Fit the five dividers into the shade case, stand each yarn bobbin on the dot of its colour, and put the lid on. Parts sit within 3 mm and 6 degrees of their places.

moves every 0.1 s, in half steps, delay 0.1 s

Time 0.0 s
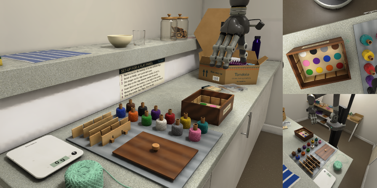C518 R591542477500600500421500439152t500408676i530590678m500590678r470590678e648446401

hold
Ri500503499r500503499
Ri500513494r500513494
Ri500520490r500520490
Ri500528482r500528482
Ri500522485r500522485
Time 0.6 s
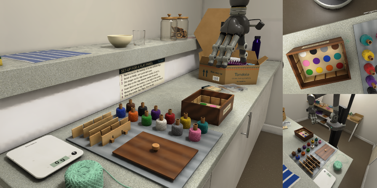C518 R591542477500600500420500439152t500408676i530605671m500590678r470605671e648446401

Ri500515489r500515489
Ri500507494r500507494
hold
Ri500502498r500502498
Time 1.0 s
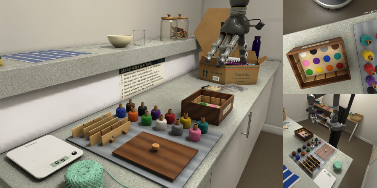C518 R591542477500600500420500439152t500407676i530623659m500590678r470623659e648446401

Ri500504496r500504496 B500500502
B500500508
B500500516
Ri500503497r500503497 B500500524
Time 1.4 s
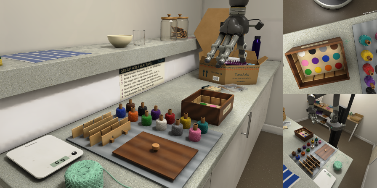C518 R590542476500600500421500438152t500407676i530622659m500590678r470622659e648446401

R498500499 B500500532
Ri500503497r500503497 B500500539
B500500546
B500500552
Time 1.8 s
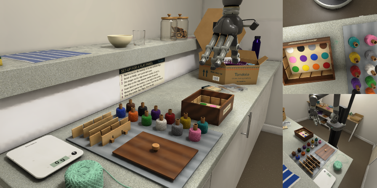C518 R580542468500600500428500430152t500407676i530621660m500590678r470621660e646446400

Ri500503497r500503497 B500500558
R499500497 B500500563
B500500567
Ri500503497r500503497 B500500571
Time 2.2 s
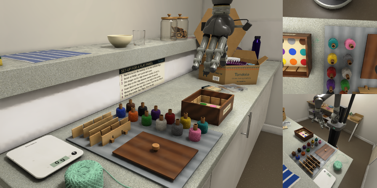C518 R564542450500600500443500418152t500407676i530620661m500590678r470620661e642446396

B500500575
Ri500503497r500503497 B500500578
Ri500503497r500503497 B500500579
Ri500503497r500503497 B500500580
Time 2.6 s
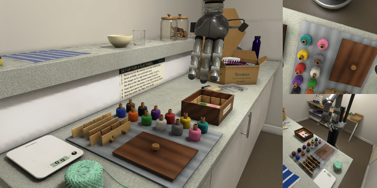C518 R550542425500600500464500407152t500407676i530618662m500590678r470618662e639446390

Ri500507494r500503497 B500500581
Rr500503497 B500500581
Ri500507494r500504496 B500500579
B500500577
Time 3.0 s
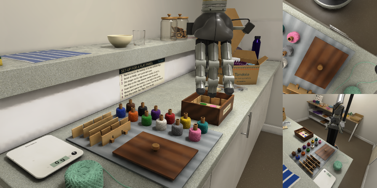C518 R543542395500600500488500401152t500407676i530623659m500590678r470616665e637446384

Rr500506495 B500500574
B500500571
B500500567
Rr500505496 B500500561
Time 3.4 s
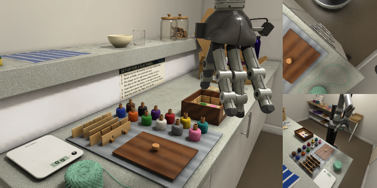C518 R542542367500600500511500401152t500407676i530625657m500590678r470617663e637446378

Rr500505496 B500500556
Rr500505496 B500500550
R499500502r500505496 B500500543
B500500536
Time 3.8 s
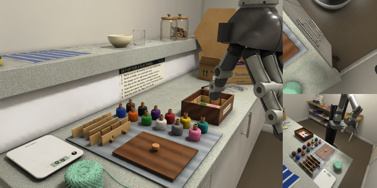C518 R546542347500600500527500404152t500407676i530625657m500590678r470622659e637446373

B500500529
B500500522
Rr500502498 B500500514
R501500503 B500500506
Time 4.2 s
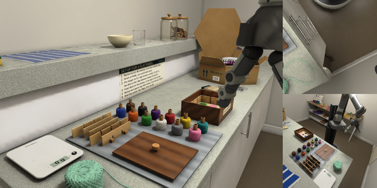C518 R549542337500600500535500406152t500407676i530625657m500590678r470623659e638446370

B506500501
R499498502 B517500500
Rr500503497 B531500500
B543500499
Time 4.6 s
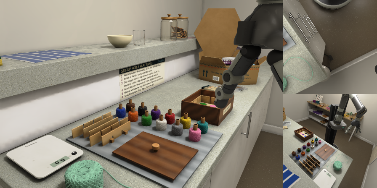C518 R545542335499600500536500407152t500407676i530625657m500590678r470623659e635446369

B552500499
B557500500
B559500500
B557500500
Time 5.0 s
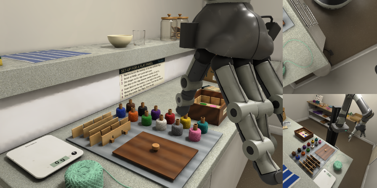C518 R522542327500600500536500407152t500407676i530625657m500590678r470622659e615446361

B552500500
B544500500
B533500499
B520500499
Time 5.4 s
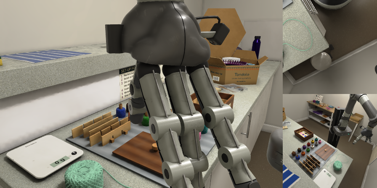C518 R501542319500600500536500407152t500407676i530625657m500590678r470622659e593446353

B507500499
B500500492
B499500481
B500500468
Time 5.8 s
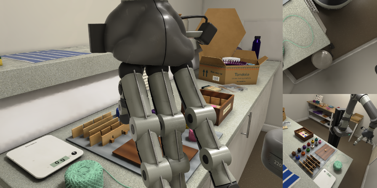C518 R499542320500600500534500406152t500407676i530625657m500590678r470622659e588446351

R496502502 B500500458
B500500448
B500500440
R499500502 B500500434
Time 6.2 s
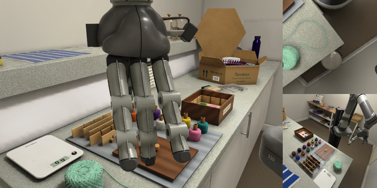C518 R494542337500600500520500402152t500407676i530625657m500590678r470622659e587446354

B500500429
B500500426
B500500425
B500500427
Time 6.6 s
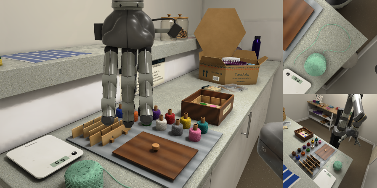C518 R491542364500600500498500400152t500407676i530625657m500590678r470622659e586446360

B500500429
B500500434
B500500441
B500500449
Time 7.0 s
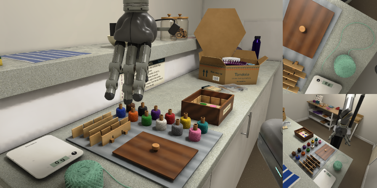C518 R495542390500600500477500403152t500407676i530625657m500590678r470622659e587446366

B500500459
B500500469
R499500497 B500500481
hold
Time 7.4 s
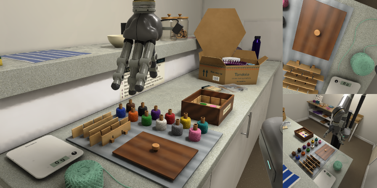C518 R500542404500600500466500406152t500407676i530625657m500590678r470622659e588446370

R499500497
hold
hold
hold
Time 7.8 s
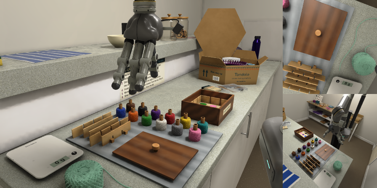C518 R500542404500600500465500406152t500407676i530625657m500590678r470622659e588446370

R495508508500510500500t500508500m500492500r500502498
R486516517499522502500t500512500m500488500
R479522525497528501500t500511500m500489500
R479526529497532501500t500509499m500490499
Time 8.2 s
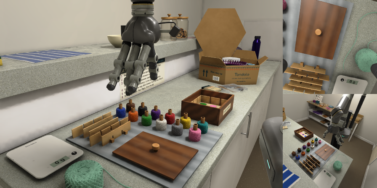C518 R498545407499600499455499411141t500416677i530625657m500580679r470622660e587446372

R478528531499536502500t500508499m500489499
R478528531499536502500t500507500m500489500
R476528530499534502500t500507500m500488500
R476528530501534503500t500507500m500487500
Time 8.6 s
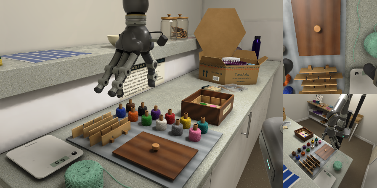C518 R493551413499600498432498426119t500425676i530625657m500568678r470621660e579448377

R477528528501536503500t500507500m500488500
R479526529499536502500t500508499m500488500
R479526529499534502500t500508499m500488500
R476528530501534503500t500509500m500488500
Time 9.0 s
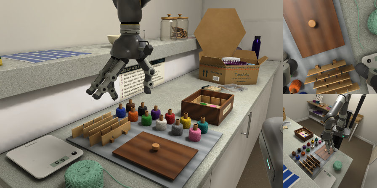C518 R487557420498600498415497448096t500433676i530625657m500553678r470621660e573450382

R476528530501536503500t500509500m500488500
R479528529500536504500t500510500m500488500
R479528529500536504500t500510500m500488500
R478526531501534503500t500510500m500488500
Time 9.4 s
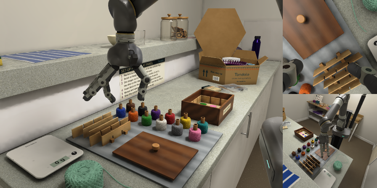C518 R482564427495600498404495474072t500443676i530625657m500539678r470621660e567453387

R477528528501534503500t500512500m500488500
R477528528501536503500t500512500m500489500
R477526528501536503500t500512500m500495500
R478526531501534503500t500512500m500492500
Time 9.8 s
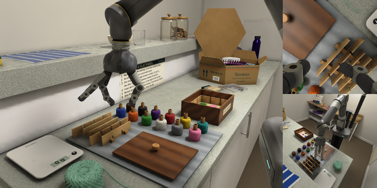C518 R477570433494600500400494502046t500456676i530625657m500525678r470621660e560457390

R477528528501534503500t500512500m500495500
R477528528501536503500t500512500m500495500
R477528528501536503500t500513500m500495500
R478528531502534504500t500513500m500495500
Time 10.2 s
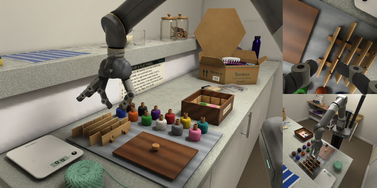C518 R472576440493600502405492530027t500469676i530625657m500520678r470621660e553461394

R477526528503534502500t500506500m500499500
R478524526502532501500t500507498i500498501m500488496r500502498
R481522521501526503500t500504500i500500499m500499500r500503497
R487516516501520503500t500506498i500499500m500492497r500502498
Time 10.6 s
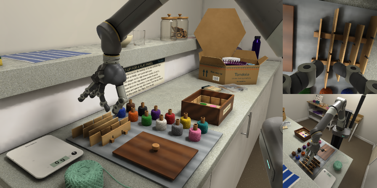C518 R467582447493600505415491553010t500479675i530623658m500512677r470621660e546467396

R495506508502510501500t500514495i500495504m500483492r500499500
Rt500501500i500501500m500501500r500504496
Rt500499502i500502499m500509504r500503497
Rm500510504r500507494
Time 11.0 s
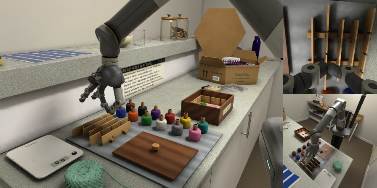C518 R466583448492600506419490558000t500485674i530623659m500507675r470618663e544468396

R500500500m500506502r500507494
hold
R500512500
R502536501500502500500
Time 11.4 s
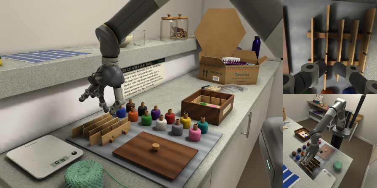C518 R466584448492600506419490558010t500482676i530623658m500515678r470624658e544468396

R502556501i500502498
R500564500
R501558498
R500542500
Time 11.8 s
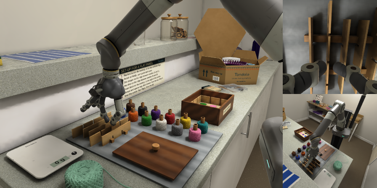C518 R466596448492600506420491559010t500482676i530623659m500516678r470625657e541472398

R500524500
R500510500
hold
hold
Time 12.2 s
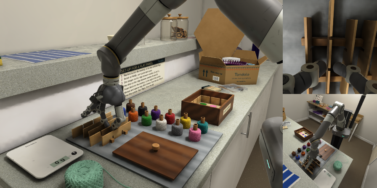C518 R466601448492600506420490559010t500482676i530623659m500516678r470625657e538475400

Rt500506500i500502498m500495500
hold
Rt500506500m500495500
Rt500505500m500495500
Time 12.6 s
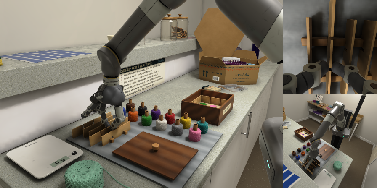C518 R466601448492600506420490559002t500486676i530622659m500512678r470625657e538475400

R500486500t500503499i500502498m500496499
R500462500t500506497i500499500m500491496r500497503
R502436501t500509495i500495504m500486493r500493506
R506414502t500509495i500493506m500485493r500491508
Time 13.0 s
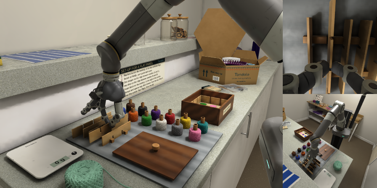C518 R466595448492600506420490559000t500488676i530619662m500511678r470623658e540473399

R513414506t500510495i500494505m500485493r500492506
R518432512t500510496i500495503r500492506
R517460511i500495503r500493505
Rr500497502
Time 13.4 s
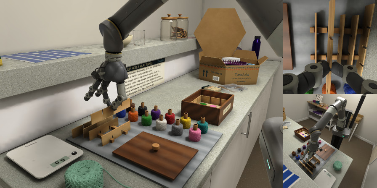C518 R469579450492599506420490559000t500488676i530609670m500510678r470610669e547466396

R500498500
hold
hold
hold
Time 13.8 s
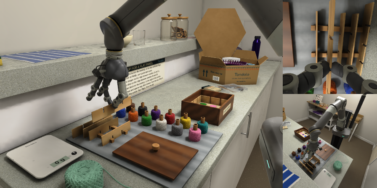C518 R469578450492600506420490559000t500489676i530603674m500510678r470605672e548465395

hold
hold
hold
Ri500505497r500502498
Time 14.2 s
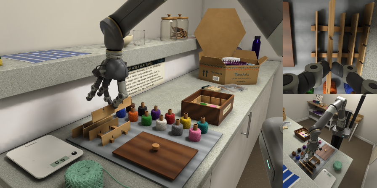C518 R469578450492600506420490559000t500489676i530603674m500510678r470605672e548466395

hold
hold
R526500515
R554500530500502500500
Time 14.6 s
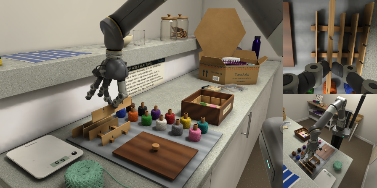C518 R470578450492600506420490559000t500489676i530607671m500510678r470602674e548466395

R577500543
R589502550500504500500
R592502553
R591502554500504500500
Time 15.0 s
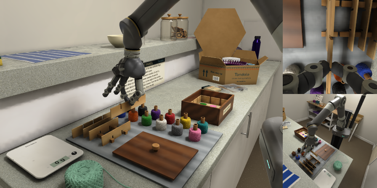C518 R488578460492599506421490560000t500489676i530607671m500510678r470601674e556462397

R594502554
R592502553498504499500
R592502553499506497500
R591500554
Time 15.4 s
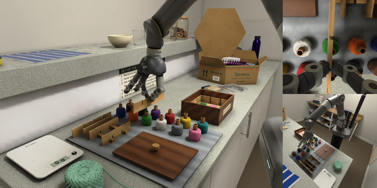C518 R509579472492600506423490563000t500489676i530607671m500510678r470601674e564459400

R592500553500504500500
R592502553500504500500
R592502553500504500500
R591502552500504500500
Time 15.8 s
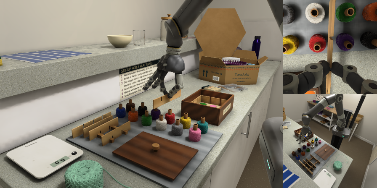C518 R529579484492600506425490565000t500489676i530607671m500510678r470601674e571457404

R591502552501504498500
R591502554501504498500
R591502554
R592502553500504500500
